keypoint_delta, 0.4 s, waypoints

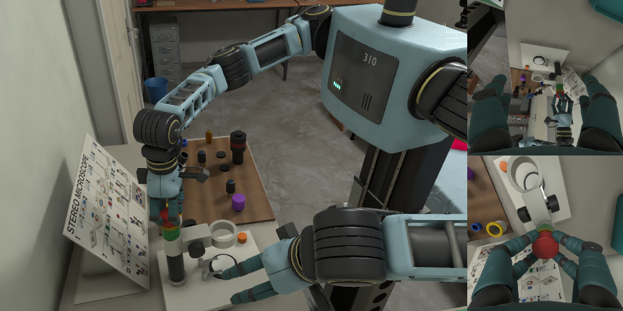R -134 555 544, 0 100 0, -2 0 -100, 17, tips 19 -16 130, 19 18 130, -19 18 130, -19 -17 130. L 63 464 337, -25 84 49, -89 0 -46, 112, tips 19 66 131, 19 -66 131, -19 -66 131, -19 66 131. Base. Camera 811, 1 59 81, 100 -1 0

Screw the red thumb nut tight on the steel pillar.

R500499501493500502509499493t500497500i500504500m500503500r500497500 L500500500 B500500500
